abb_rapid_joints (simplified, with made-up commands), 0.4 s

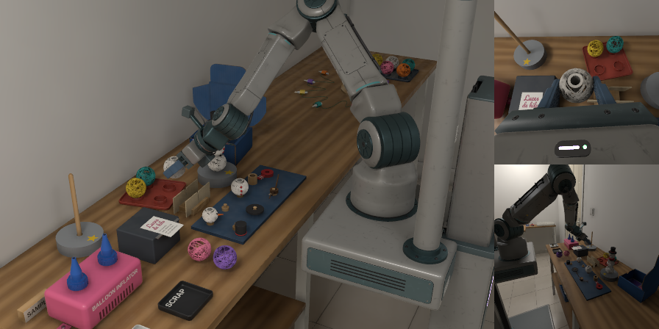R joints 43 51 60 130 42 -44 114, 594 56 171, 72 6 -70, 9 -100 0, 56. Torso joints 589. Base. Camera -260 1284 952, 41 -79 -46, -89 -46 -1
MoveAbsJ [43.0,51.1,60.1,130.1,41.7,-44.2,113.9], v10, fine, tool0;
g_MoveTo 55.5;
Set_torso [588.5];
Set_base [0.0,0.0,0.0];

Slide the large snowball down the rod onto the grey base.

MoveAbsJ [32.0,47.5,59.4,116.3,58.7,-37.0,100.5], v300, fine, tool0;
g_MoveTo 53.8;
Set_base [0.1,0.0,0.0];
